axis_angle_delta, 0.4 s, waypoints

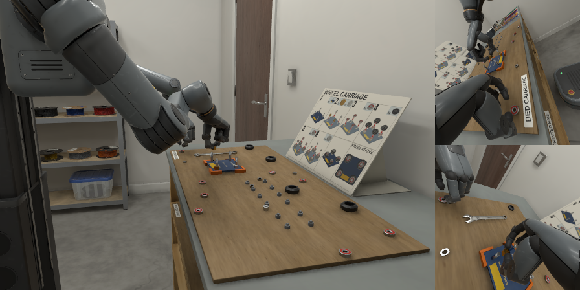R 443 234 970, 0 1 -100, 77 64 0, 3, tips 17 32 107, 25 57 109, 6 45 64, -13 42 57. L 349 437 935, 0 0 -100, -47 88 0, 15, tips 17 -25 107, 26 -67 109, 6 -44 74, -13 -41 66. Base. Camera 243 -835 1243, 19 95 -23, 98 -19 0

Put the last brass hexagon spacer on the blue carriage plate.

right position: -0.5 0.4 -1.2; gripper: 0.0; thumb: 0.0 0.5 -0.1; index: 0.0 -0.6 -0.3; middle: 0.0 0.0 0.0; ring: 0.0 0.1 -0.1
left position: 0.0 0.0 0.0; gripper: 1.5; thumb: 0.0 0.0 0.0; index: 0.0 0.0 0.0; middle: 0.0 0.0 0.0; ring: 0.0 0.0 0.0
base: 0.0 0.0 0.0
